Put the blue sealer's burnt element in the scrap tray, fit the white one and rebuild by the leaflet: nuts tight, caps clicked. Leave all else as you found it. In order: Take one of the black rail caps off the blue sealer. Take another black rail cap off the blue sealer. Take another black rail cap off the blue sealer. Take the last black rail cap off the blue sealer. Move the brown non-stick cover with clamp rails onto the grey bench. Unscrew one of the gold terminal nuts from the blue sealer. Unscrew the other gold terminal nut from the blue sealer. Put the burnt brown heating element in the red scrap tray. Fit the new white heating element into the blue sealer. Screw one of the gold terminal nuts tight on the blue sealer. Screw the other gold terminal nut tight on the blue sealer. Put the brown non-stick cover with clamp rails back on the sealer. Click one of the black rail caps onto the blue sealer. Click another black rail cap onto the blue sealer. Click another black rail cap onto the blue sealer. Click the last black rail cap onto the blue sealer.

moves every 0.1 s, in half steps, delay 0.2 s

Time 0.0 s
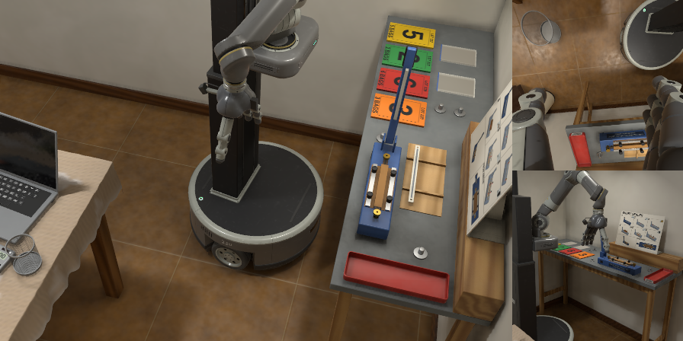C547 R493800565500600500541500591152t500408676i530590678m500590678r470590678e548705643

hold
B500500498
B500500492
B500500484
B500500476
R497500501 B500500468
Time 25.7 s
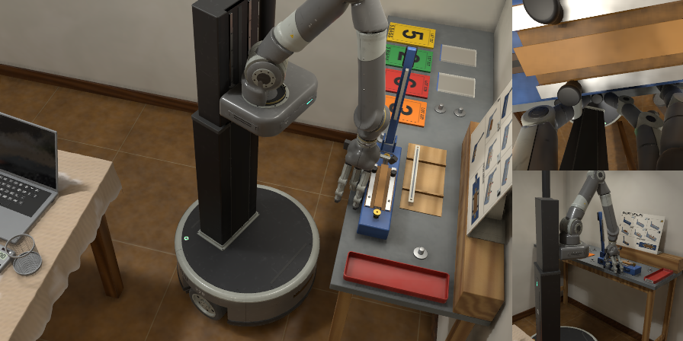C547 R591866582500600500455500411021t500476676i530595676m500521679r470595676e570705611

R500498500t500498500i500515489m500502500r500515489
R500486500i500510492r500511491
R500470500i500507494
R500454500500496500500
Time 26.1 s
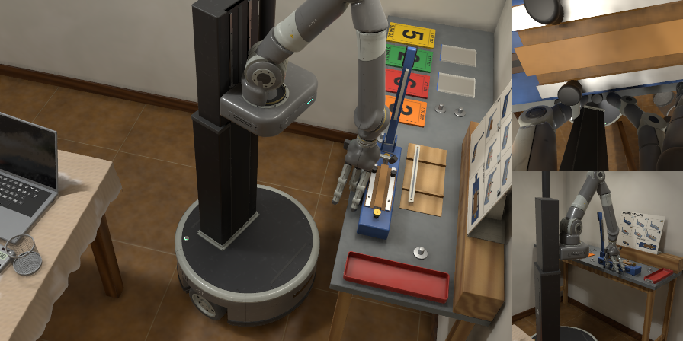C547 R591866582500600500455500411028t500473676i530619662m500524679r470619662e570705611

R504442501500490500500r500502498
R518430498500480500500
R534424496500470500500i500501499r500501499
R555440493499464502500
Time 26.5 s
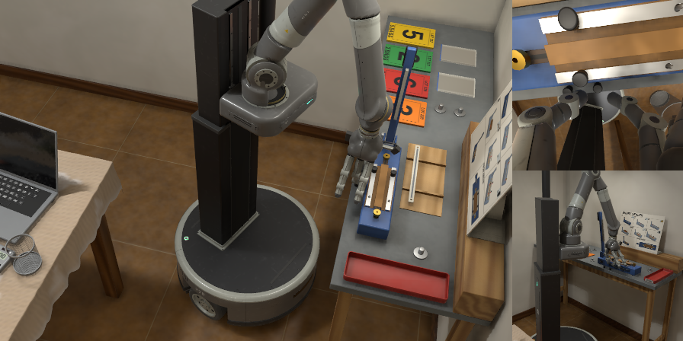C547 R591855582500600500460500408029t500472676i530624658m500525679r470624657e562699617

R575462491499464502500
R584486492501468503500
R581498493502474501500
R562506493500486500500
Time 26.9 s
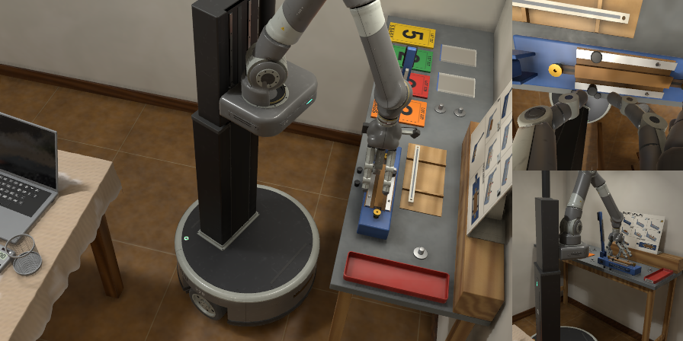C547 R605843580500600499485499401029t500472676i530624657m500525679r470624657e556696620

R539508495498494499500
R520506499
R507502500501500498500
hold
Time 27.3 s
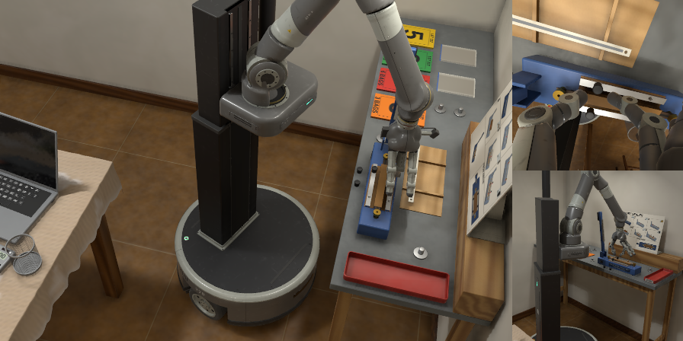C547 R617844579499600499495499400029t500472676i530625657m500525679r470624657e565701619

R498500499
hold
hold
R498512499
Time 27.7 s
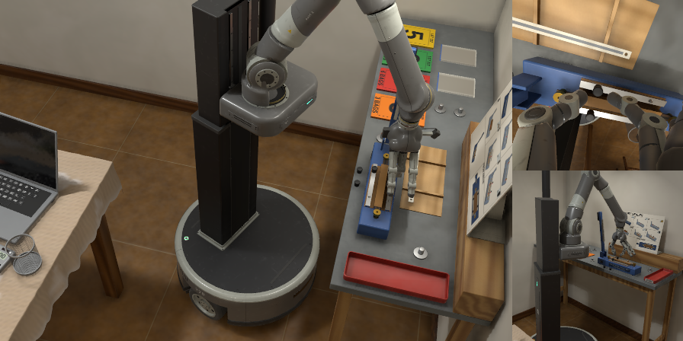C547 R617845579500600500495500400029t500472676i530625657m500525679r470624657e565701619

R498522499
R500528500
R500524500t500504500m500495500
R500514500498498499500t500505500m500494500
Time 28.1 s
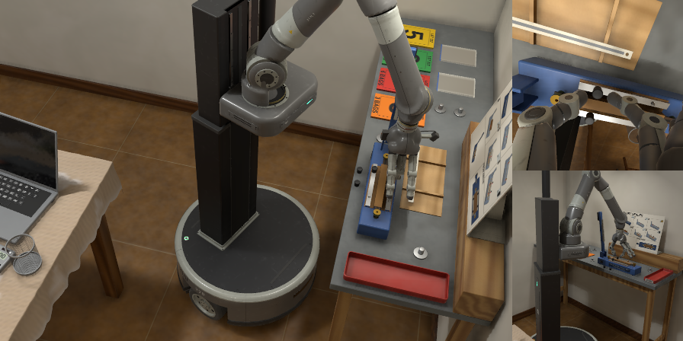C547 R617848579500600500495500400029t500472676i530625657m500525679r470624657e567702619

Rt500505500m500494499
R500500500500500500500t500505500m500494499
R500500500500504500500t500505500m500494500
R500500500500502500500t500505500m500499500
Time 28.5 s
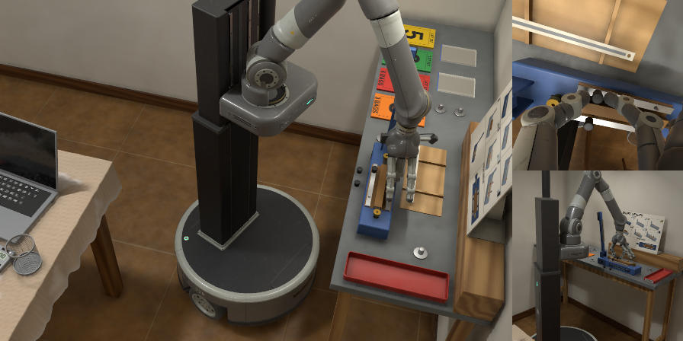C547 R617850579500600499496499400019t500477676i530625657m500520678r470624657e569704618

R500500500t500501500m500498499
R500500500500498500500t500508497i500497503m500486494r500497503
Rt500516493i500493506m500473487r500494505
Rt500522490i500493506m500466482r500493506
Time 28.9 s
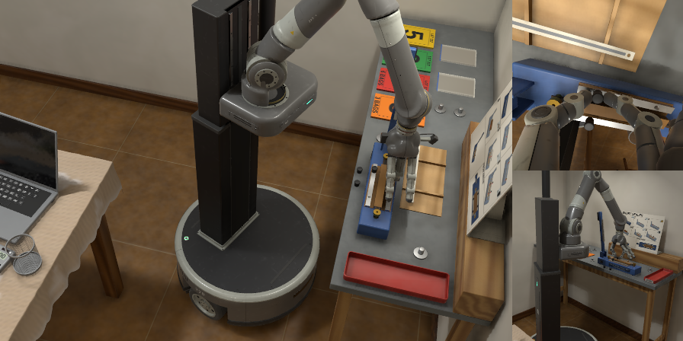C547 R617850579500600499495499400015t500479676i530624657m500518678r470624657e569704618

R500500500t500521490i500492506m500467483r500492506
Ri500492506r500492506
R500498500i500492506r500492506
Ri500492505r500492505
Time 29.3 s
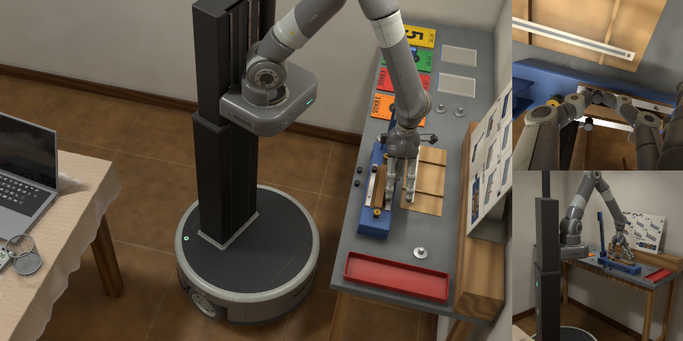C547 R617850579500600499495499400012t500481675i530616664m500516677r470616664e569704618

R500496500i500492505r500492505
Ri500492505r500492505
R500494500i500492505r500492505
Rr500492504
